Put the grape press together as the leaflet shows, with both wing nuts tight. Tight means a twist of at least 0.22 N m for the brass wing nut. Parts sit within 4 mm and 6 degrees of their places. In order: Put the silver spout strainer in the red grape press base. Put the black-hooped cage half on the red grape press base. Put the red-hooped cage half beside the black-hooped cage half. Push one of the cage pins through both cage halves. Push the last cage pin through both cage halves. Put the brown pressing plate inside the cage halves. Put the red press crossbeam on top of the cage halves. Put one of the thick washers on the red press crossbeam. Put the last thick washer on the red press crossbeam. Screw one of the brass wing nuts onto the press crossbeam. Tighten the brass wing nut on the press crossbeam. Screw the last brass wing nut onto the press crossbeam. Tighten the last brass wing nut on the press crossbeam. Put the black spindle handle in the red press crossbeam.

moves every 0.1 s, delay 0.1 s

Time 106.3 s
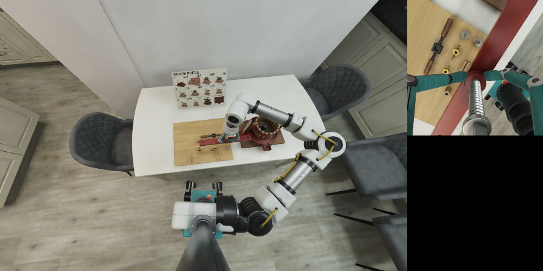C567 R532692324499600500509500400027t500481697i517510698m483510698e615625288

R563475529e523506473
R564476529e520505475
R564478529e516505479
R564478529e513505483
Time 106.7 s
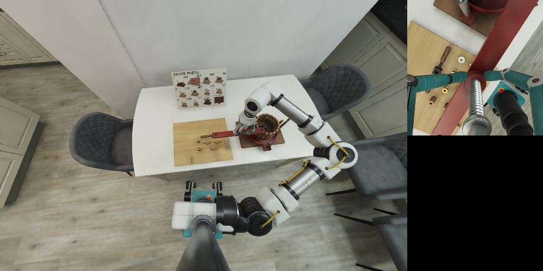C567 R554685335499600499509499400027t500481697i517511698m483510698e622627279

R564480529e510504486
R564480529e508502488
R565481529e504501494
R565483529e502499496
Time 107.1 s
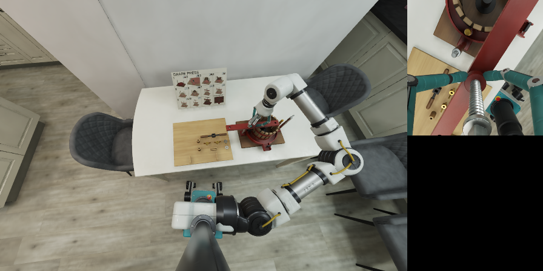C567 R573680343499600499509499400027t500481697i517510698m482510698e625628274

R564486529500500499500
R561489528t500528490m540479480
R554494525
R544500519
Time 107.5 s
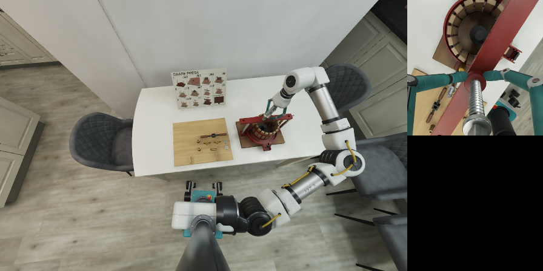C567 R596677354499600499508499400027t500481698i517511698m483511698e625628273

R530504512
R517505507
R506502503
R501498500
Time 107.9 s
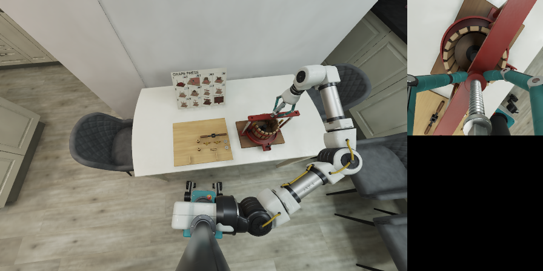C567 R608679359500600498509498400027t500481698i517510698m483511698e624629274

hold
hold
hold
Rt500527490i460480480m540478479
hold
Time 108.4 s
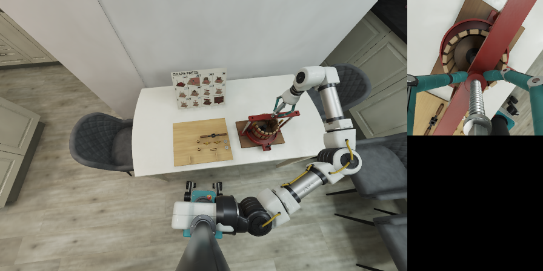C567 R609681359500600499509499400027t500481698i517510698m483511698e624629274

R497492498
R496492497
hold
hold
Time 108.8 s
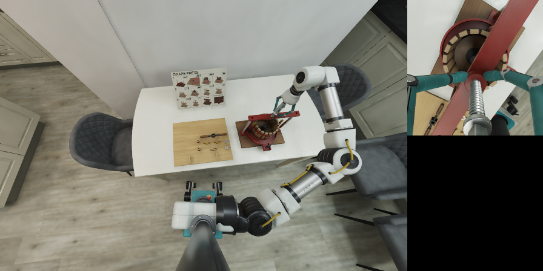C567 R609681359500600499509499400027t500481698i517511698m483511698e624629274

hold
hold
R498497498
R498500498
R499502498
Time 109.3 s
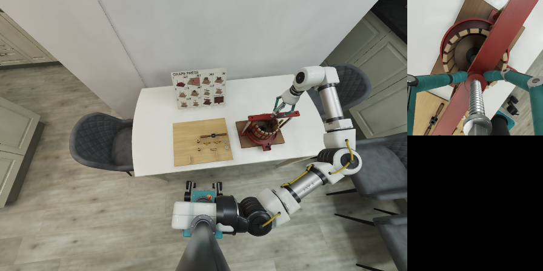C567 R609681359500600499509499400027t500481698i517511698m483511698e624629274

R499501498
R498499498
R498498498
R498498498
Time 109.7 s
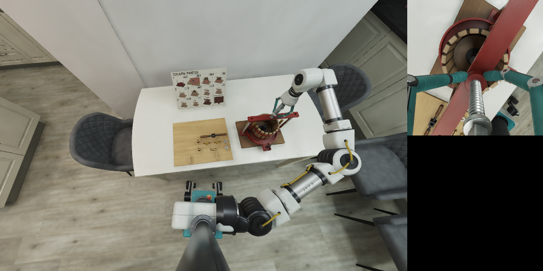C567 R609683359500600499509499400027t500481698i517511698m483511698e625630274

R498498498
hold
R498495498500500500500
hold
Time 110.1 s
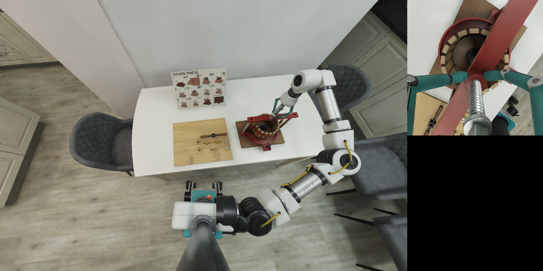C567 R609685359500600499509499400027t500481698i517511698m483511698e625631274

R498493499
hold
hold
R498496498
R498499498
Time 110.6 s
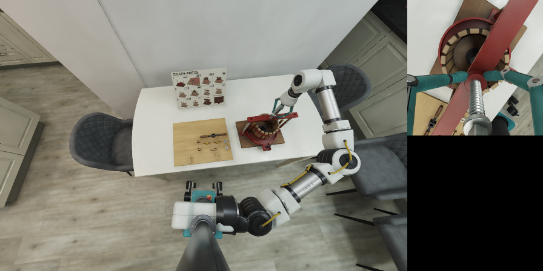C567 R609685359500600499509499400027t500481698i517511698m483511698e625631274

R498503498
R498504498
R498504498
R498503498
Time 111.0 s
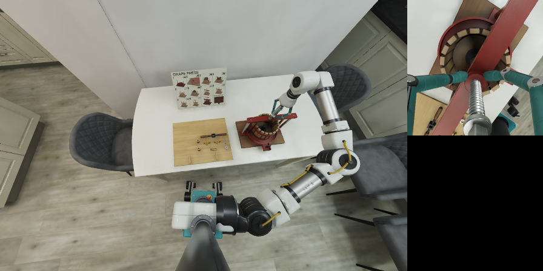C567 R609687359500600499509499400027t500481698i517511698m483511698e625632274

R498503498
R498502498
hold
hold
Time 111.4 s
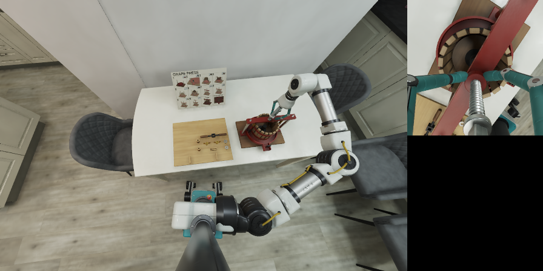C567 R609690359500600499509499400027t500481698i517511698m483511698e626633273

hold
R498499498t500519494i466483486m534483486
Rt500500502i487495498m514494498
Rt500468508i526516508m474516508
Rt500438505i544525506m455525506
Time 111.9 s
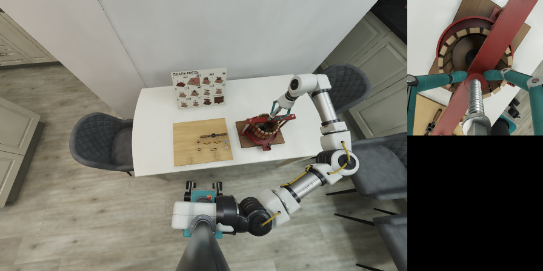C567 R609690360500600499509499400029t500479699i518511700m483511700e626634274

Rt500439501i554530501m446530501
Rt500459494i545524493m459522494
Rt500481495i525514494m475514494
hold
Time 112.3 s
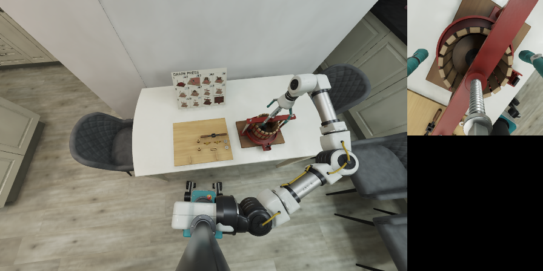C567 R609691360500600499509499400164t500409701i576544702m426543702e626634274

Ri504502499
R499495499t500506500i495497500m505497500
R499488498t500512500i490494500m510494500
R499477499t500512500i491494500e496489502
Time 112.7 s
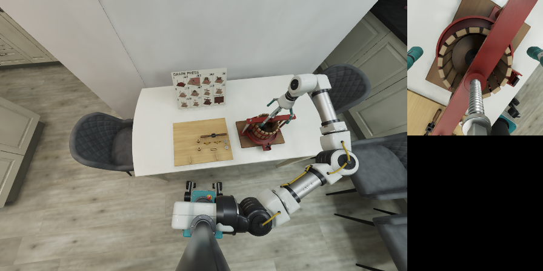C567 R610690360500600499509499400171t500408700i579546700m421546700e626634274

R499465499t500511500i491495499m508495499
R499456499t500512500i491495500m509495500
R498451498t500511500i491495500m509495500
R498449498t500511500i490494500m510494500
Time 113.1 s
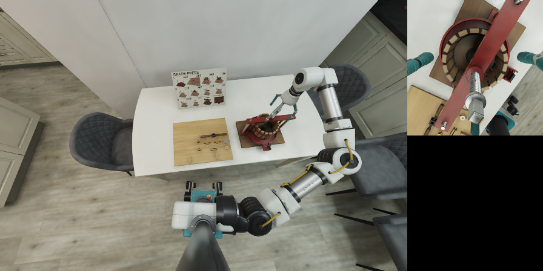C567 R610680360500600499509499400140t500425700i567538700m433538700e625630275

R498448499t500511500i490494500m509495500
R497449498t500511500i490494500m509495500
R495451497t500511500i490494500m510494500e486475506
R485462492500501500500t500512500i490494500m510494500e489472500
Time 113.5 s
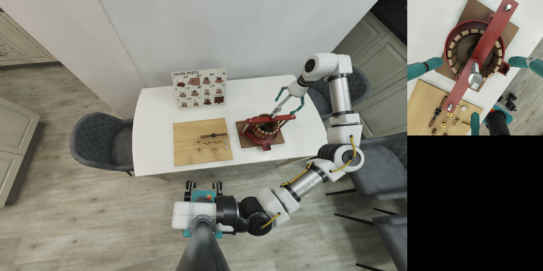C567 R609665360500600499509499400112t500439700i554531700m445532700e622624277

R471480485500503500500t500512500i490494500m510494500e496478492
R457501478500506499500t500512500i490494500m510494500
R447519473500508500500t500512491i490494497m510494500
R442530471500509500500t500512481i490494487m510494490
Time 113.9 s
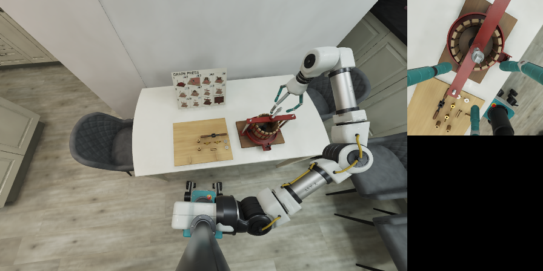C567 R601659356501600499505499400081t500455699i541524700m458524700e620616275

R440536470500509500500t500512470i490494477m511494479
R440540470500510501500t500511478i490495473m510494470
R441542470500510501500t500509488i491495481m509495478e506513499
R443544471500510501500t500503497i497499491m507496489e503509501
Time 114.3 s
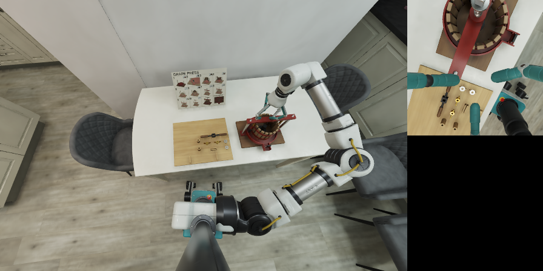C567 R582671348501600500494500400046t500472669i526515672m474515673e623620273

R445546472500510501500t500503500i498499498m502499498
R446548473500510501500t500501499i498499499m501499499
R449551474500509501500t500504498i494497498m504498498
R452555475500509501500t500501500i499499500m501499500
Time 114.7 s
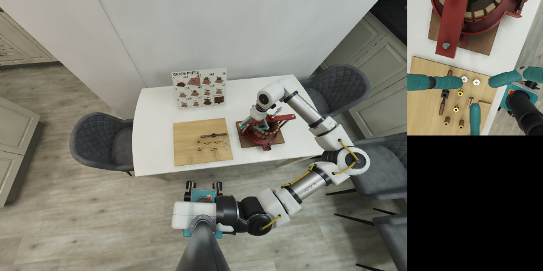C567 R565686340501600500483500401038t500475667i522513667m478512667e623622274

R455558477500509501500t500500501i500500501m500500501
R459561480500510501500
R464564482500510501500
R470567484500510501500
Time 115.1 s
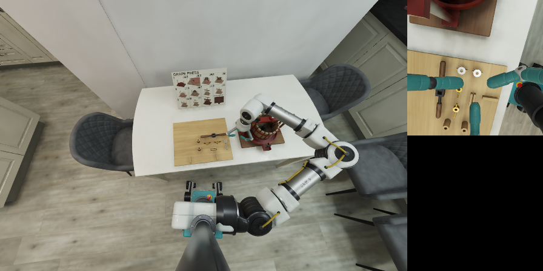C567 R551705333501600500473500404035t500476667i521512668m479512668e622626280

R475570486500510501500
R481570489501509501500
R486568492501508500500
R491558495501507500500e494524513
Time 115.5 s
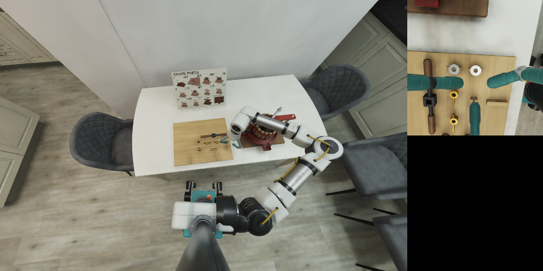C567 R543727329500600499463500407036t500476667i521512668m479512668e619634287

R494544496e494517510
R496528498
R498514498
hold
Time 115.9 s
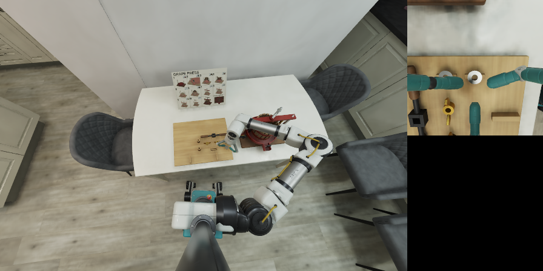C567 R542742328500600500458500409036t500476667i521512668m479512668e616640291

hold
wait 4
R500500500
hold
hold
